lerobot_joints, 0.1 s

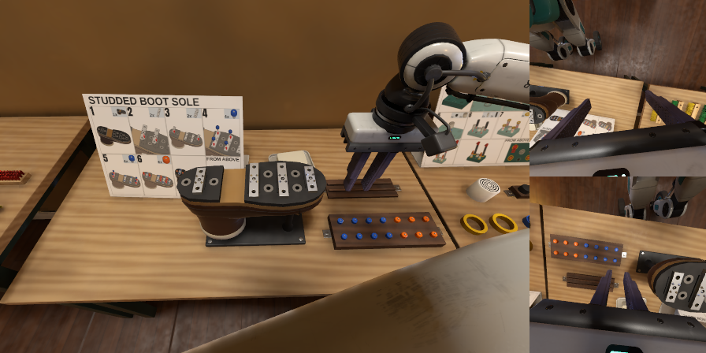R joints 90 74 -87 128 -88 92 -108, 345 -299 924, 0 0 -100, 30 96 0, 28. L joints -10 119 26 109 121 -93 29, 365 380 1088, 0 0 -100, 0 100 0, 128. Torso joints 343. Base. Head -18 52. Camera 141 -23 1305, 59 -19 -79, -31 -95 0
{"right_j1.pos": 89.8, "right_j2.pos": 73.6, "right_j3.pos": -86.5, "right_j4.pos": 128.5, "right_j5.pos": -87.9, "right_j6.pos": 92.4, "right_j7.pos": -107.9, "right_grip.pos": 22, "left_j1.pos": -9.7, "left_j2.pos": 118.9, "left_j3.pos": 25.5, "left_j4.pos": 108.6, "left_j5.pos": 121.5, "left_j6.pos": -93.2, "left_j7.pos": 28.6, "left_grip.pos": 100, "t1.pos": 343.3, "forward.pos": 0.0, "left.pos": 0.0, "turn_left.pos": 0.0, "pan.pos": -18.0, "tilt.pos": 52.0}

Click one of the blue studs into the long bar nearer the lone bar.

{"right_j1.pos": 85.1, "right_j2.pos": 74.5, "right_j3.pos": -92.7, "right_j4.pos": 128.4, "right_j5.pos": -95.9, "right_j6.pos": 84.9, "right_j7.pos": -108.6, "right_grip.pos": 22, "left_j1.pos": -9.8, "left_j2.pos": 118.9, "left_j3.pos": 25.5, "left_j4.pos": 108.7, "left_j5.pos": 121.4, "left_j6.pos": -93.1, "left_j7.pos": 28.6, "left_grip.pos": 100, "t1.pos": 343.8, "forward.pos": 0.0, "left.pos": 0.0, "turn_left.pos": 0.0, "pan.pos": -18.0, "tilt.pos": 51.9}
